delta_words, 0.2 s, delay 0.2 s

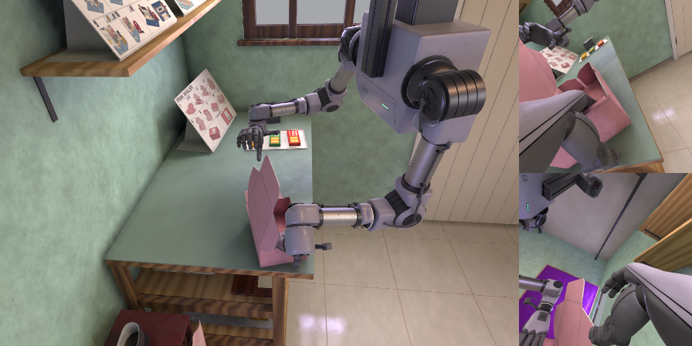R -35 633 1016, 2 37 -93, -22 -90 -37, 58, tips 15 12 124, 24 84 125, 5 85 125, -14 86 122, -36 85 109. L 73 837 707, -1 100 2, 18 2 -98, 44, tips 15 -17 124, 23 -76 125, 5 -76 125, -13 -77 122, -34 -77 109. Base. Camera 1653, -2 58 81, 100 4 0

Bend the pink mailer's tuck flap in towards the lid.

R right 7 up 19 near 50 tipnear 5 cw 2 tipright 2 open 4t500497500i500501500m500500500r500500500l500500500 L right 3 down 12 near 5 tipnear 2 tipright 1 close 2t500500500i499508499m500496503r500500500l500500500 B500500500
